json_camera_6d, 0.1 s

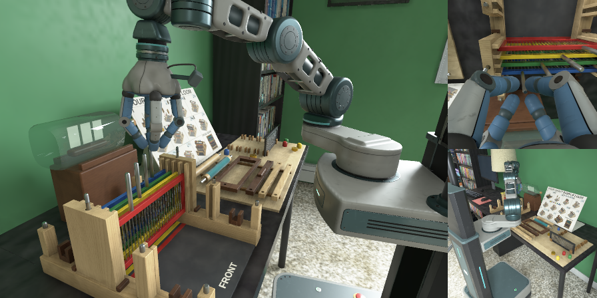R -150 -18 537, -8 95 29, -93 3 -37, 18, tips 0 -19 158, 19 0 158, 0 19 157, -19 0 158. Base. Camera 388, 2 -94 -33
{"arm": {"position": [-0.150, -0.018, 0.537], "rotation": [0.366, 0.300, -0.881, -0.927, 0.035, -0.373], "gripper": 0.018, "thumb": [0.000, -0.019, 0.158], "index": [0.019, 0.000, 0.158], "middle": [0.000, 0.019, 0.157], "ring": [-0.019, 0.000, 0.158]}, "base": [0.000, 0.000, 0.000]}

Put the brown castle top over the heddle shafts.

{"arm": {"position": [-0.139, -0.044, 0.548], "rotation": [0.365, 0.337, -0.868, -0.928, 0.060, -0.367], "gripper": 0.020, "thumb": [0.000, -0.019, 0.158], "index": [0.020, 0.000, 0.158], "middle": [0.000, 0.020, 0.157], "ring": [-0.019, 0.000, 0.158]}, "base": [0.000, 0.000, 0.000]}
